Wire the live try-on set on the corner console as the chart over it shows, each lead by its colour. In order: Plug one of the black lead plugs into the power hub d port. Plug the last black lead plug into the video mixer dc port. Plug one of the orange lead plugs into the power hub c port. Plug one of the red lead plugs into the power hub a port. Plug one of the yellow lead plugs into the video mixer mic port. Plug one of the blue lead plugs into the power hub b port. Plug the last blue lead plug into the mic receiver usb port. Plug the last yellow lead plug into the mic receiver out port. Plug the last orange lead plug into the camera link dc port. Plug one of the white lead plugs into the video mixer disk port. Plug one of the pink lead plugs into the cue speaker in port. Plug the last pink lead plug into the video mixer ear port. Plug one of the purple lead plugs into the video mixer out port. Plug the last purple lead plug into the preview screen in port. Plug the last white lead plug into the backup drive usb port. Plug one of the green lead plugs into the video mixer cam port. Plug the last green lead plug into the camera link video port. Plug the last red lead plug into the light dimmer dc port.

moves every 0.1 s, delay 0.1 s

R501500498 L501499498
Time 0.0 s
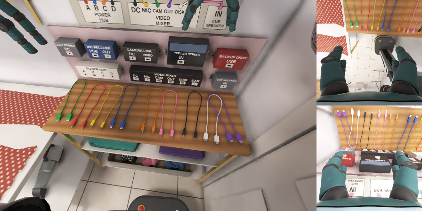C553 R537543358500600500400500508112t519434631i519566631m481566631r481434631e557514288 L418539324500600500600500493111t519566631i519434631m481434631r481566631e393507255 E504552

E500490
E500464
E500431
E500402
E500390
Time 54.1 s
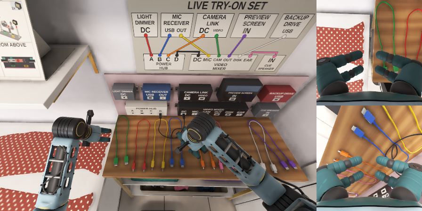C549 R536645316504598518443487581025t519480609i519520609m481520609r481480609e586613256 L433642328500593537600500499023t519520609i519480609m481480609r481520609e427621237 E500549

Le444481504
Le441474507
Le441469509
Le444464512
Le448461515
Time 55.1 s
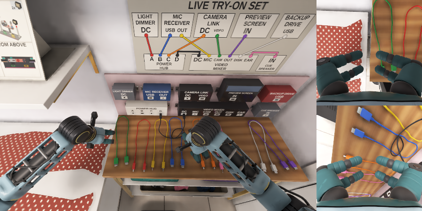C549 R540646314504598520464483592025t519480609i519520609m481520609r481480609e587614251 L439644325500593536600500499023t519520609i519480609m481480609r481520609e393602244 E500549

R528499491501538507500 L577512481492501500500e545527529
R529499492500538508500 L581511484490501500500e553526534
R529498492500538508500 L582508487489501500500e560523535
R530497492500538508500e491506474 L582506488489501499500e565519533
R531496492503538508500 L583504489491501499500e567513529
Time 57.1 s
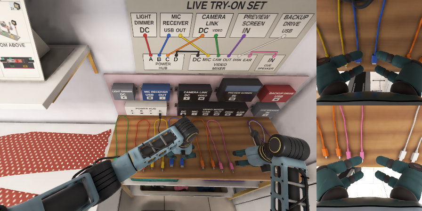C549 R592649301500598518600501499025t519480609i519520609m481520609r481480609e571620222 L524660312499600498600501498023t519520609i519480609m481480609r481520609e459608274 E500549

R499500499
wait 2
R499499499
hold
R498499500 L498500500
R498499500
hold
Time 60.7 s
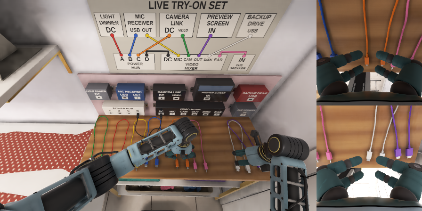C549 R592649301500598518600500499025t519480609i519520609m481520609r481480609e571620222 L524660312499600498600501498023t519520609i519480609m481480609r481520609e457606277 E500549

hold
hold
hold
L497512496
L494523494
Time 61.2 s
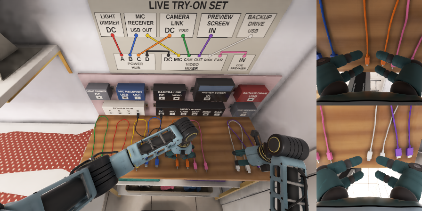C549 R592649301500598518600500498025t519480609i519520609m481520609r481480609e571620222 L524660312499600498600500498023t519520609i519480609m481480609r481520609e457606277 E500549

L493526494
L495522496
L498517498
L499514498
L499509499
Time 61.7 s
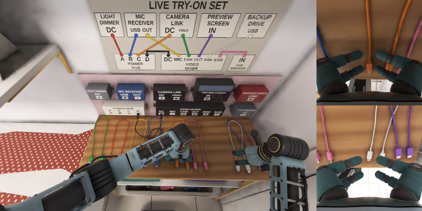C549 R592649301500598518600500498025t519480609i519520609m481520609r481480609e572620222 L523669311499600498600501498023t519520609i519480609m481480609r481520609e457608275 E500549

L499505499
hold
Lt500501501
hold
hold
L499500499500501500500i500500501
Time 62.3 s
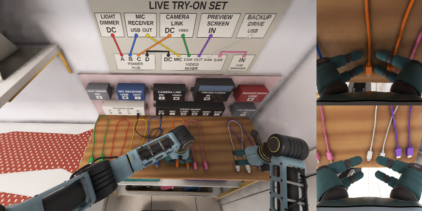C549 R592649302500598518600500498025t519480609i519520609m481520609r481480609e572620222 L523671311500600499600500498023t519519608i519480608m481480609r481520609e457608274 E500549

L499499499500502500500t500501502
hold
L500501499i500500501
L499501499500501500500t500502501
hold
hold
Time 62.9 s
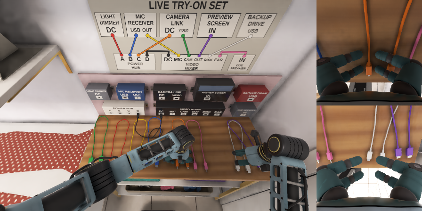C549 R592649301500598518600500498025t519480609i519520609m481520609r481480609e572620222 L523671311500600499600500496023t519519609i519480609m481480609r481520609e457608274 E500549

Li500499501
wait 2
Lt500496500i500505500m500505500r500495500
L500502499t500495500
L499503499i500505500m500505500r500495500
Lt500495500i500505500m500505500r500495500
Lm500505500r500495500
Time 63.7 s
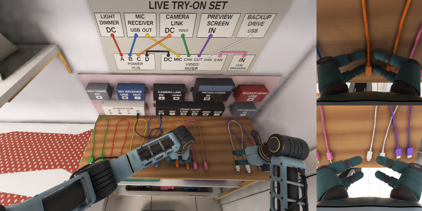C549 R592649302500598518600500498025t519480609i519520609m481520609r481480609e571620222 L523671311500600499600500495014t519515608i519485608m481484609r481516609e457608274 E500549

L498501500t500496501i500504501
Lt500496501i500504501m500499501r500501501
L499500500t500496501i500504501m500499500r500501500
Lt500495500i500505500
L499499499t500495500i500505500
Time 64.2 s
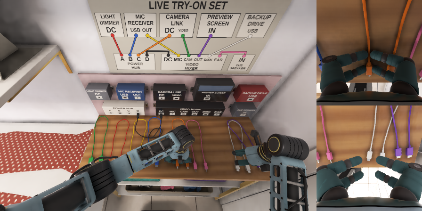C549 R592649302500598518600500498025t519480609i519520609m481520609r481480609e571620222 L523671311500600499600500495002t519509609i519490609m481487609r481514609e457608275 E500549

L499498499t500495500i500505500
L498496499t500495500i500505500
L498492499t500497498i500504497m500504498r500496498
L499488499499503500500t500493493i500511491m500511493r500489493
L498480500499510500500t500490490i500516485m500516489r500484489
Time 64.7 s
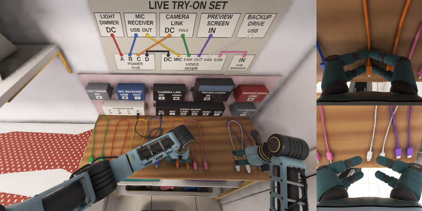C549 R592649301500598518600500498025t519480609i519520609m481520609r481480609e571620222 L523670311500600499600500495000t519506611i519492611m481486609r481514609e456608274 E500549

L497474502500519500500t500489490i500517485m500515489r500485489
L490472507500527500500i500516486m500515489e487491516
L484474511500533500500e483489519
L477479513499536500500e479489519
L474483512499537500500e477490516
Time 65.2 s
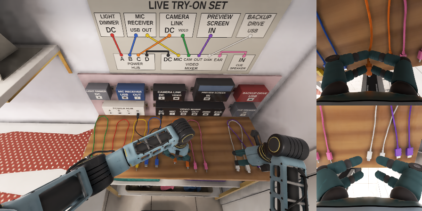C549 R592649301500598518600500498025t519480609i519520609m481520609r481480609e571620222 L521660313499600499595500468000t519505609i519494609m481488608r481511608e452606279 E500549

L472487510499538500500e476490514
L472489509499538501500e475490512
L471491507499538501500e474491511
L471493506499538501500e473491509
L470494504499539500500
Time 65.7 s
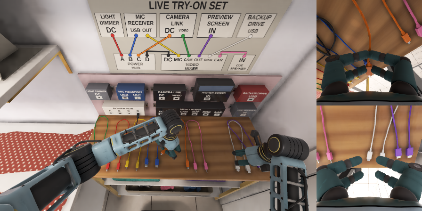C549 R592649301500598518600500498025t519480609i519520609m481520609r481480609e571620222 L510655318498600499565500424000t519505609i519494609m481488608r481511608e442602285 E500549

L470495503499539500500
L469495503500539500500
L469496502500539501500
L468496502500538501500
L469497502499536501500
